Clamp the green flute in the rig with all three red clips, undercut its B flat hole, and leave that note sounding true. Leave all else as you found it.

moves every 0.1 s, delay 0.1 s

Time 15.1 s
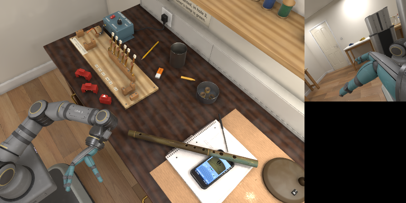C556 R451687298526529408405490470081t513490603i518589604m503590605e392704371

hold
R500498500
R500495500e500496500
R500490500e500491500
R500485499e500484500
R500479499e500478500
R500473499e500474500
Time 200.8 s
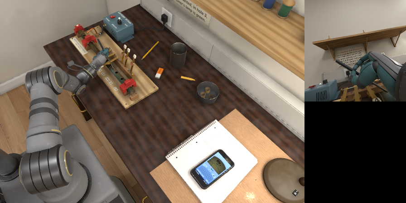C556 R446692452515518597582443498000t515530591i516544592m506537553e422639359

R503504496
R497492506
R498496503
R505507493
R503503496
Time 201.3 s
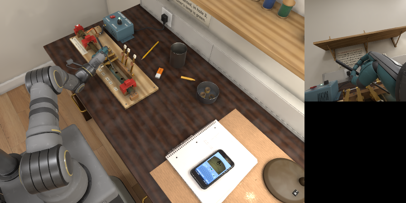C556 R446693451515518597582443498000t515530591i516544592m506537553e422639359

R497492506
R499495503
R505507493
R503503497e496504500
R496492507e497499499
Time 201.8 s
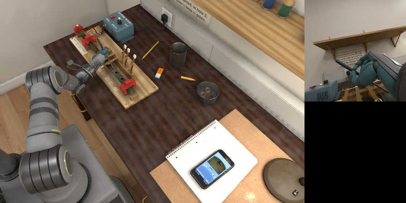C556 R447694450515518597582443498000t515530591i516544592m506537553e422639359

R498495503e495500499
R506507493e500503500
R504503496
R497492506
R499495503
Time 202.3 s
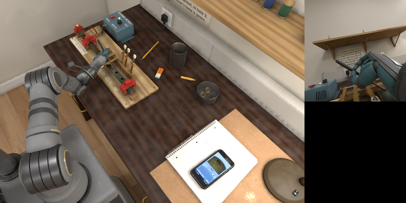C556 R447693451515518597582443498000t515530591i516544592m506537553e422639359

R506507493
R504505496
R497493506
R496491507
R501499499
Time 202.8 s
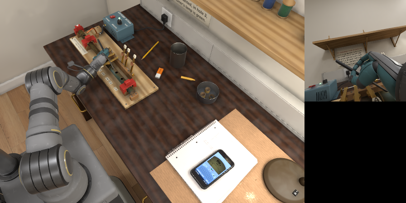C556 R446692452515518597582443498000t515530591i516544592m506537553e422639359

R505507493
hold
hold
hold
hold
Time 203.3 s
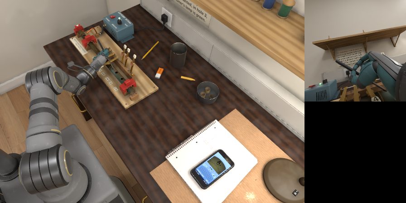C556 R447694450515518597582443498000t515530591i516544592m506537553e422639359

hold
R497493505
R495489508
R500498501
R507509491
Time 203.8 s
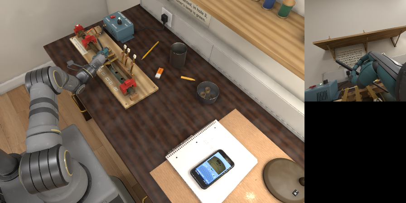C556 R446692452515518597582443498000t515530591i516544592m506537553e422639359

R503503497
R496490508
R498494504
R505506494
R503503496
